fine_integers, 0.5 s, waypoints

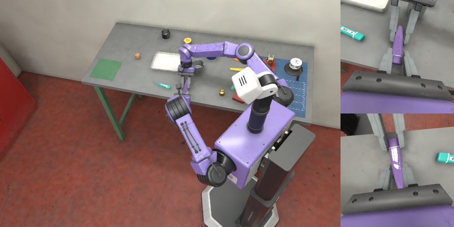R 594 -158 22, -24 35 -90, 83 56 0, 26. L 559 -107 24, 48 -71 -52, -83 -56 0, 25. Base. Camera -188 610 1331, 45 -35 -82, -71 -69 -9
59358,-15825,2242,-12797,-24185,-2837,2596,55905,-10693,2359,21207,-11231,11939,2544,0,0,0

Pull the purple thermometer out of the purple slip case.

59444,-15884,2273,-12847,-24200,-2864,0,49622,-1679,2766,21211,-11247,11886,35,0,0,-2
